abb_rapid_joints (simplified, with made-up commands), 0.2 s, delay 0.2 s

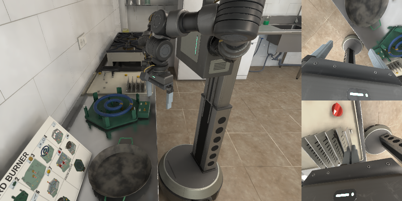R joints 75 85 -115 131 -58 -26 55, 242 -466 111, 0 0 -100, -96 29 0, 2. L joints 131 48 -121 128 -74 22 -172, 417 324 383, 0 0 -100, 38 -93 0, 110. Torso joints 879. Base. Camera 621 927 790, -23 -81 -54, -96 28 -1
T_ROB_R: MoveAbsJ [74.9,85.3,-115.3,130.8,-57.8,-26.1,54.8], v10, fine, tool0;
T_ROB_R: g_MoveTo 2.4;
T_ROB_L: MoveAbsJ [131.5,47.6,-121.2,128.3,-74.2,21.8,-171.7], v10, fine, tool0;
T_ROB_L: g_MoveTo 110.0;
Set_torso [878.5];
Set_base [0.0,0.0,0.0];

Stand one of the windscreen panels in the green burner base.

T_ROB_R: MoveAbsJ [82.7,76.8,-107.3,124.3,-70.1,-15.1,62.6], v300, fine, tool0;
T_ROB_R: g_MoveTo 0.0;
T_ROB_L: MoveAbsJ [131.5,47.7,-121.2,128.2,-74.2,21.8,-171.8], v10, fine, tool0;
